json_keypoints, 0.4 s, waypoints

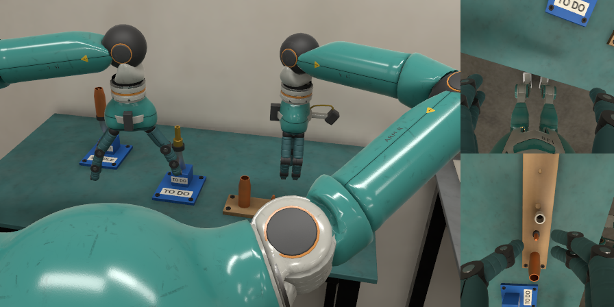R 465 -293 960, 0 1 -100, -99 14 0, 33, tips 0 -25 145, 12 25 147, -12 24 147. L 409 5 993, 0 0 -100, 0 -100 0, 126, tips 0 75 145, 12 -74 147, -12 -74 147. Base. Camera -417 -122 1502, 86 -5 -50, -5 -100 1
{"right": {"points": [465.3, -293.5, 1080.1, 491.1, -296.3, 960.0, 438.8, -288.7, 960.2], "thumb": [0.0, -25.4, 145.4], "index": [11.5, 24.6, 146.7], "middle": [-11.5, 24.4, 146.8]}, "left": {"points": [408.8, 5.5, 1112.6, 408.9, -67.6, 992.7, 408.7, 78.5, 992.6], "thumb": [0.0, 75.1, 145.4], "index": [11.5, -74.0, 146.6], "middle": [-11.5, -74.0, 146.6]}, "base": [0.0, 0.0, 0.000]}

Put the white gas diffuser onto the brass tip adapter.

{"right": {"points": [460.5, -303.6, 1026.6, 485.4, -296.3, 906.5, 434.0, -308.9, 906.7], "thumb": [0.0, -24.7, 145.6], "index": [11.5, 24.9, 146.5], "middle": [-11.5, 24.5, 146.8]}, "left": {"points": [409.1, 5.5, 1112.6, 409.3, -67.6, 992.6, 409.0, 78.5, 992.6]}}
